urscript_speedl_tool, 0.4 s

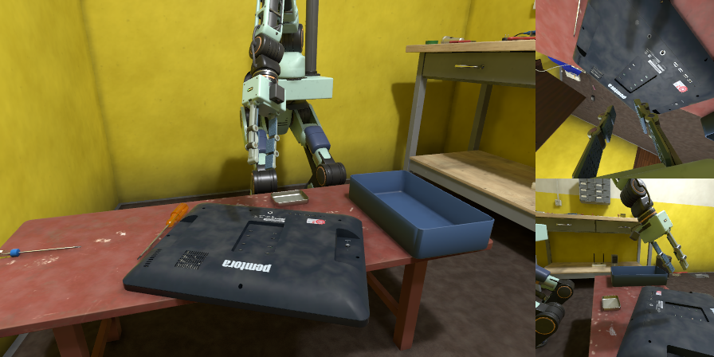R -16 219 713, -4 81 -59, 68 45 58, 42. Camera 443, 0 36 93, 100 1 0

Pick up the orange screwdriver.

speedl(in_tool([0.269, -0.103, -0.013, 0.03, -0.04, 0.72]), a=5)
rq_move(177)
